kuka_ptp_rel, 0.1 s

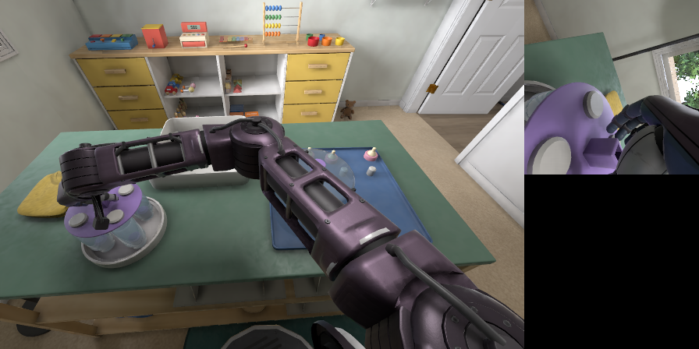R joints 87 0 -90 85 51 -57 12, 533 197 154, 47 -11 -87, 28 96 2, 51, tips 13 8 104, 18 71 105, 3 71 105, -11 71 102, -23 72 92. Torso joints 587. Base. Head -24 47. Camera 124 -33 544, 62 -27 -73, -40 -92 0

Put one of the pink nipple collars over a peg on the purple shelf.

PTP_REL {A1 1.09, A2 -0.01, A3 0.82, A4 0.06, A5 1.33, A6 -0.78, A7 -0.58}
GRIP(50.4)
